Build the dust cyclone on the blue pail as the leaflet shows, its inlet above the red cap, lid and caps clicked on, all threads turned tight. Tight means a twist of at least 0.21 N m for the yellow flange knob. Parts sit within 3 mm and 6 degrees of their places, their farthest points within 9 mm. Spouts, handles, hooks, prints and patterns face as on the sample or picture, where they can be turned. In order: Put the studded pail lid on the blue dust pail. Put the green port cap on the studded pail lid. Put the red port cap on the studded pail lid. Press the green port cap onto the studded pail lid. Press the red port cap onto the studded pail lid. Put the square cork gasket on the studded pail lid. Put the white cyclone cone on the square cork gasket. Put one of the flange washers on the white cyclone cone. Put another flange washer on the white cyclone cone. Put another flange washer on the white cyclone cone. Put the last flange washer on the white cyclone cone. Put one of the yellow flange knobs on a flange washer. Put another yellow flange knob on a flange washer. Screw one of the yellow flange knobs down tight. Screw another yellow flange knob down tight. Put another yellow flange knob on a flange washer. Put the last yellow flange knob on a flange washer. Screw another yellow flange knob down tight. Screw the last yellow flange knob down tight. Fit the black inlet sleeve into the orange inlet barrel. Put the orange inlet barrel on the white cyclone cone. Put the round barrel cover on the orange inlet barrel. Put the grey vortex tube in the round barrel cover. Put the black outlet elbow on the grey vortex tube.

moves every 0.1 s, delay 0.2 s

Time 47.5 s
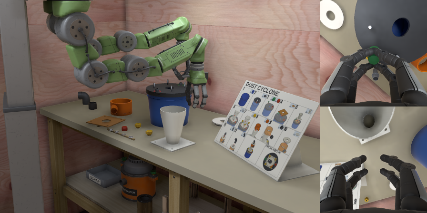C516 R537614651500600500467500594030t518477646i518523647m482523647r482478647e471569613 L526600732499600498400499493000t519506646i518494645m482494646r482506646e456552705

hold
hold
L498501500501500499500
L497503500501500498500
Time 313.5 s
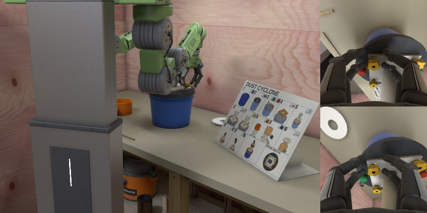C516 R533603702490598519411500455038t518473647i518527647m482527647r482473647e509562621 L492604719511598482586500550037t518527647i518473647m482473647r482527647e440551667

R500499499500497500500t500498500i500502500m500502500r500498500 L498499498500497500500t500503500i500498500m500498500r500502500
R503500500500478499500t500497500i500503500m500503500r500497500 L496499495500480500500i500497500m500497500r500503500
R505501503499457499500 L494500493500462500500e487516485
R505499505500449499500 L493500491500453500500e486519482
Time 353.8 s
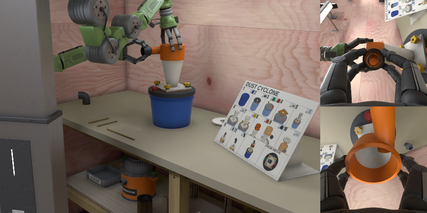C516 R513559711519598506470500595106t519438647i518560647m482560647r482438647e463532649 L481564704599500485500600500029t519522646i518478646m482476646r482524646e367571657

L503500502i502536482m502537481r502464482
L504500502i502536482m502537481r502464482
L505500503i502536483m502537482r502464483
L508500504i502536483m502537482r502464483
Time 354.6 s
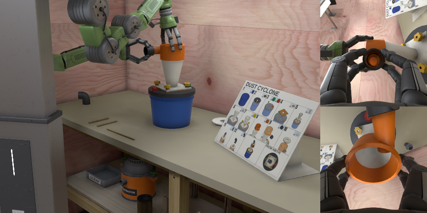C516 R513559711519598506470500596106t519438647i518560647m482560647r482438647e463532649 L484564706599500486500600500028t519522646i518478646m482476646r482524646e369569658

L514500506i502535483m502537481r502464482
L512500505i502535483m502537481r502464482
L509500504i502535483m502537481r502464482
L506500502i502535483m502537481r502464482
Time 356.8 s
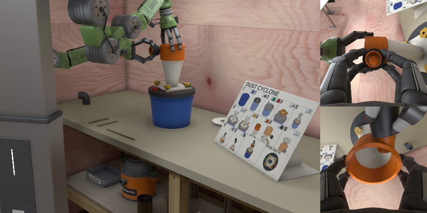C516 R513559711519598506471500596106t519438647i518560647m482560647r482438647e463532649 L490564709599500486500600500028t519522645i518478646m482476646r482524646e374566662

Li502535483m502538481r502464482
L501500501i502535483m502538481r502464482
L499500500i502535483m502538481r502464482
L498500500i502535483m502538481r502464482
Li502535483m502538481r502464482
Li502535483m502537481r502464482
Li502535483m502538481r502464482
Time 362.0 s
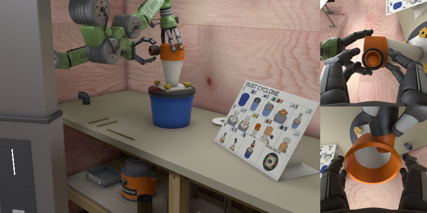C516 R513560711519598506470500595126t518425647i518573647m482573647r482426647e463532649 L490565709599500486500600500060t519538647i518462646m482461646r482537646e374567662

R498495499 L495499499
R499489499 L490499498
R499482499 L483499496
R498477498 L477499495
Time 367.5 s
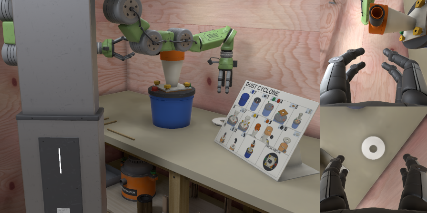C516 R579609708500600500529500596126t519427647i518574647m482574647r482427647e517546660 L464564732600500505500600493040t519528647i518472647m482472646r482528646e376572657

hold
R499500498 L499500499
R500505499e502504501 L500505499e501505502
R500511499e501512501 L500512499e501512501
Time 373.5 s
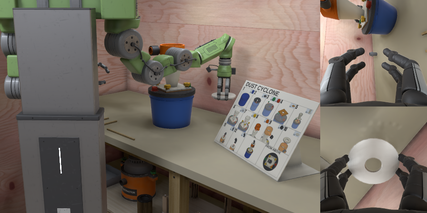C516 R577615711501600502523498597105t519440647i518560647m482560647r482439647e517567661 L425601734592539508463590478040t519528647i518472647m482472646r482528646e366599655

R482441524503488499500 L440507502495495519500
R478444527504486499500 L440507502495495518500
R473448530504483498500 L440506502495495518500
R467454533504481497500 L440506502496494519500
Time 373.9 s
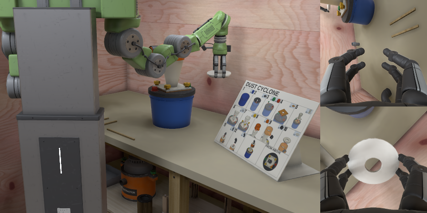C516 R570586723502600507503493600105t519440647i518560647m482560647r482439647e516550668 L396605736575566510440573467040t519528647i518472647m482472646r482528646e358589657

R463459535504480497500e485480518 L440506502497493519500e494492504
R459465535505479497500 L440507502497493519500
R455470535505478496500 L440507502497493518500
R450476534504477495500 L440507502497493518500
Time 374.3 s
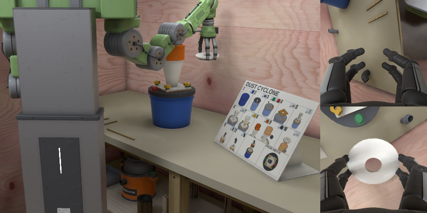C516 R557570737503599513476488596105t519440647i518560647m482560647r482439647e511541673 L373608737556582513428556458040t519528647i518472647m482472646r482528646e355585659

R447482532504477495500 L440508501498493519500e490493508
R444488530504477495500 L440507502498492519500e491493506
R442494527503477494500 L441507502499492518500e491494504
R440499524503476494500 L441507502500492518500
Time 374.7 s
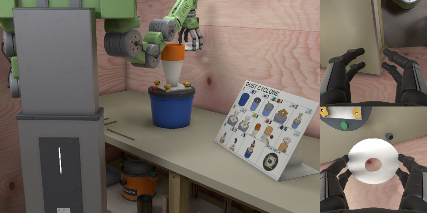C516 R536561752505598521444486582105t519440647i518560647m482560647r482439647e501538680 L346612738531594514421534448040t519528647i518472647m482472646r482528646e350582661

R439504521502477494500e468510508 L441508502500492519500e494504505
R438508516502478494500 L443507502501492518500
R438512511501479495500 L448506501502493517500
R438516507500480495500 L458505501502495514500
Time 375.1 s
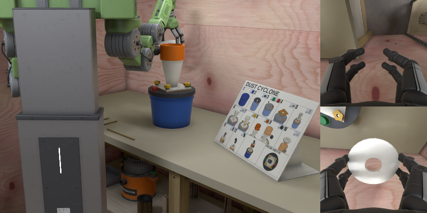C516 R506562764506596527416491553105t519440647i518560647m482560647r482439647e483544685 L317616740501599515423511437040t519528647i518472647m482472646r482528646e345581664

R439519503500481495500t499529500i501454496m501454496r501549496e467515496 L471504501501496510500
R440522499500482495500i501454496m501454496r501549496 L483502500501498506500
R442524495499482496500i501454496m501454496r501549496
R443526491498483496500i501454496m501454496r501549496e472518490
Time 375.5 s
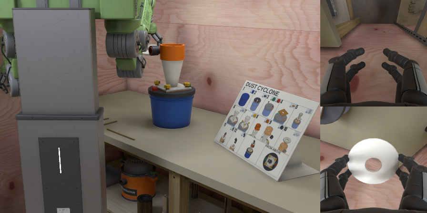C516 R479571767506596528404498527105t519440647i518560647m482560647r482439647e469553684 L303618741486598516426501433040t519528647i518472647m482472646r482528646e342585665

R444528486498485496500i501454496m501454496r501549496 L502500499500500501500
R445529482497486497500i501454496m501454496r501549496
R448530480497486498500i501454496m501454496r501549496 L501499499
R450531477496487498500i501454496m501454496r501549496
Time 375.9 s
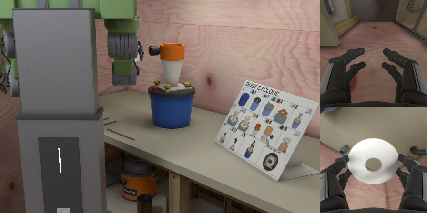C516 R457581762506596528400505506105t519440647i518560647m482560647r482439647e459559679 L302618741485597516426500433040t519528647i518472647m482472646r482528646e342586665

R452531473496488498500i501454496m501454496r501549496
R455532469495489499500i502454496m502454496r502549496
R457532465495490500500i502454496m502454496r502549496
R459532462495491500500i502454496m502454496r502549496
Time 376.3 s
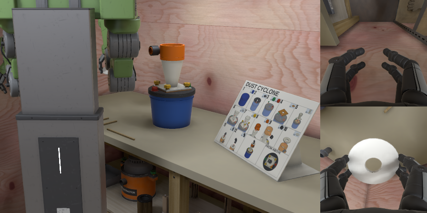C516 R434595752505597524401508486105t519440647i518560647m482560647r482439647e449569672 L302618741485597516426500433040t519528647i518472647m482472646r482528646e342586665

R462532460494492500500i502454496m502454496r502549496
R465532458494494500500i502454496m502454496r502549496
R467532455493494501500i502454496m502454496r502549496
R470531453493495501500t498529500i502454496m502454496r502549496
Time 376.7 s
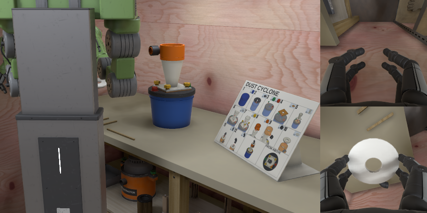C516 R414612733503599516404507471105t519440647i518560647m482560647r482439647e443579658 L302618741485597516426500433040t519528647i518472647m482472646r482528646e342586665

R473530450493496501500i502454496m502454496r502549496
R476528450493497501500i502454496m502454496r502549496
R480527451492498502500i502454496m502454496r502549496
R485522457493499502500i502454496m502454496r502549496
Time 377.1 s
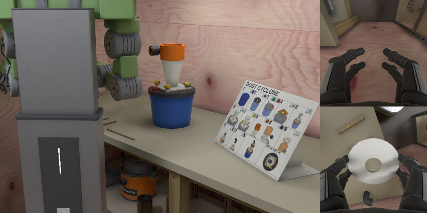C516 R402625712501600507407504465105t518440647i518560647m482560647r482439647e442584646 L302618741485597516426500433040t519528647i518472647m482472646r482528646e342586665

R491515469495499501500i502454496m502454496r502549496
R496508482497500501500i502454496m502454496r502549496e501500496 Le498507504
R499503492i502454496m502454496r502549496
Ri502454496m502454496r502549496
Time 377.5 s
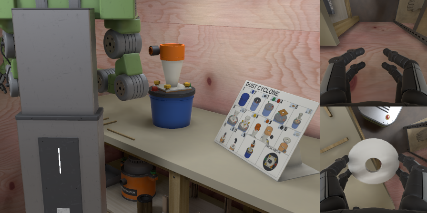C516 R397632698500600500407500463105t518440647i518560647m482560647r482439647e444587640 L302618741485597516426500433040t519528647i518472647m482472646r482528646e342587666

Ri502454496m502454496r502549496
Ri502454496m502454496r502549496
Ri502454496m502454496r502549496
Ri502454496m502454496r502549496
R503500499i502454496m502454496r502549496 L502499499
Ri502454496m502454496r502549496 L503499499
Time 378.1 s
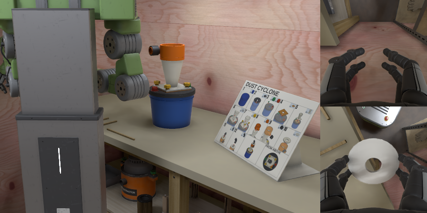C516 R397632698499600499407499463105t518440647i518560647m482560647r482439647e444587639 L302618741485597517426500433040t519528647i518472647m482472646r482528646e342587666

Ri502454496m502454496r502549496
Ri502454496m502454496r502549496
Ri502454496m502454496r502549496
Ri502454496m502454496r502549496
Ri502454496m502454496r502549496 B500500497
Ri502454496m502454496r502549496 B500502492
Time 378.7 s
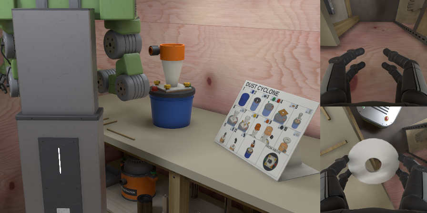C516 R397633698499600499407499463105t518440647i518560647m482560647r482439647e445587639 L303618741485597516426500433040t519528647i518472647m482472646r482528646e342588666

Ri502454496m502454496r502549496 B501504484
Ri502454496m502454496r502549496 B501505476
Ri502454496m502454496r502549496 B501506468
Ri502454496m502454496r502550496 B501508461
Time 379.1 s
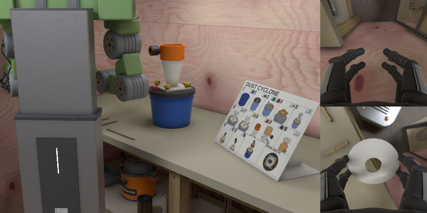C516 R400633698499600499405499468105t518440647i518560647m482560647r482439647e445587638 L308618746486597517423500436040t519528647i518472647m482472646r482528646e344588669

R502499499500500500500i502454496m502454496r502550496 B502510454
Ri502454496m502454496r501550496 B502511448
Ri501454496m502454496r501549496 B503512442
Ri501454496m501454496r501549496 B503513436
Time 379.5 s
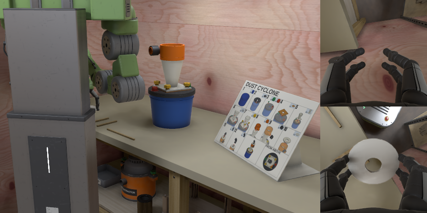C516 R410633700499600499402499481105t518440647i518560647m482560647r482439647e446587634 L325618759488597519415500447040t519528647i518472647m482472646r482528646e350588679

Ri501454496m501454496r501549496 B503514432
Ri501454496m501454496r501550496 B503515427
Ri501454496m501454496r501549496 B503515425
Ri501454497m501454496r501549496 B504516422
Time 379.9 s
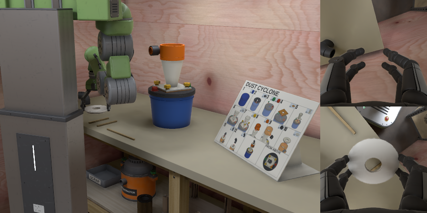C516 R423633701499600499400499498104t518440647i518560647m482559647r482440647e447587630 L350618774492597521407500463040t519528647i518472647m482472646r482528646e359587688

Ri501454497m501454496r501549496 B504516419
Ri501454496m501454496r501549496 B504517417
Ri501454496m501454496r501549496 B504517417
Ri501454496m501454496r501549496 B504517417
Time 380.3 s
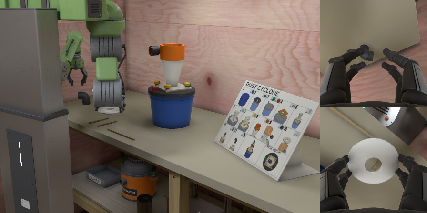C516 R440633697499600499403499522104t518440647i518560647m482559647r482440647e447587623 L387618786497597522401500486040t519528647i518472647m482472646r482528646e375587701

Ri501454497m501454496r501549496 B504516418
Ri501454497m501454496r501549496 B503516420
Ri501454496m501454496r501549496 B503516422
Ri501454496m501454496r501549496 B503516425
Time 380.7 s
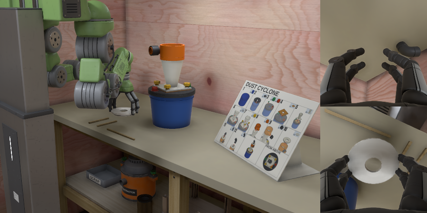C516 R459633688499600500413499549104t518440647i518560647m482559647r482440647e444587614 L432618788503597522401500515040t519528647i518472647m482472646r482528646e399587710

Ri501454496m501454496r501549496 B503515429
Ri501454497m501454496r501549496 B503514433
Ri501454497m501454496r501549496 B503513438
Ri501454496m501454496r501549496 B503511443
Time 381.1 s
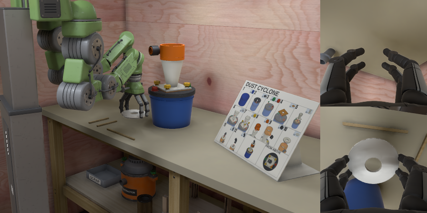C516 R470633679499600500424499565104t518440647i518560647m482559647r482440647e441587610 L463618782507597521406500534040t519528647i518472647m482472646r482528646e413587712

Ri501454496m501454496r501549496 B502510449
Ri501454496m501454496r501549496 B502509456
R499499499i501454497m501454496r501549496 B501508463
Rt500529500i501454497m501454496r501549496 B501506470
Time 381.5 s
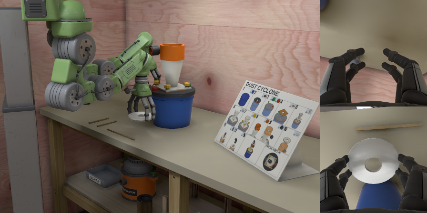C516 R478633668499600500437499578104t518440647i518560647m482559647r482440647e437587606 L491618771511597520413500550040t519528647i518472647m482472646r482528646e431587711

Ri501454496m501454496r501549496 B501505477
Ri501454496m501454496r501549496 B501503485
Ri501454496m501455496r501549495 B500501493
Ri501454497m501455496r501549496
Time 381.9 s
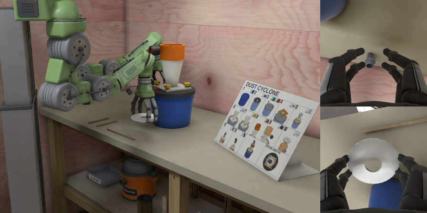C516 R481633664499600500443499582104t519440647i518560647m482559647r482440647e435587605 L501618766512597519417500556040t519528647i518472647m482472646r482528646e437588710

Ri501454497m501455497r501549496
Ri501454497m501455497r501549496
Ri501454496m501455496r501549495
Ri501454496m501455496r501549496
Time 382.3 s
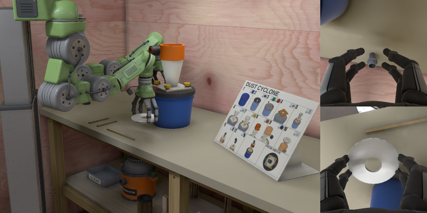C516 R481633664499600500443499582104t519440647i518560647m482559647r482440647e435587604 L501618765513597519418500557040t519528647i518472647m482472646r482528646e437588710

Ri501454496m501455496r501549495
Ri501454497m501455497r501549496
Ri501454497m501455497r501549496
Ri501454496m501455496r501549495
Ri501454496m501454496r501549495
Ri502454496m502455496r502549495 L500495500
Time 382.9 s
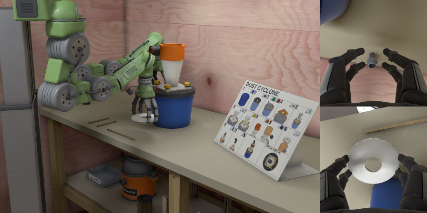C516 R481633664499600500443499582104t519440647i518560647m482559647r482440647e435587604 L501618766513597519418500557040t519528647i518472647m482472646r482528646e437588710

Ri502454497m502455497r502549496 L502491502500499500500
Ri502454497m502455497r502549496 L508490510500495500500
Ri502454496m502454496r502549496 L516493520500491500500
Rt499528500i502454496m502454496r502549496 L523499530500488500500
Ri502454496m502454496r502549495 L527505536501486499500
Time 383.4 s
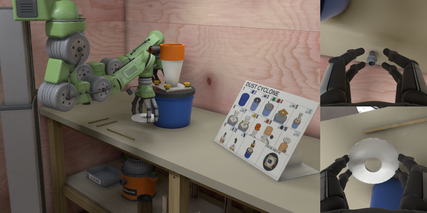C516 R481633664499600500443499582104t519440647i518560647m482559647r482440647e435587604 L504616769511598519415500552040t519528647i518472647m482472646r482528646e442583714

Ri502454496m502455496r502549495 L525511534501487499500
Ri502454497m502455497r502549496 L521515527501490499500
Ri502454497m502455497r502549496 L513515517502493499500
Ri502454496m502454496r502549496 L505513507
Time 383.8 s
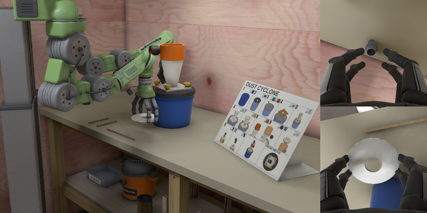C516 R481633664499600500443499582104t519440647i518560647m482559647r482440647e435587604 L514619782507598520407499537040t519528647i518472647m482472646r482528646e451575722

Ri502454496m502454496r502549496 L501508500
Ri502454496m502455496r502549495 L500503499
Ri502454496m502455496r502549495
Ri502454496m502455496r502549495
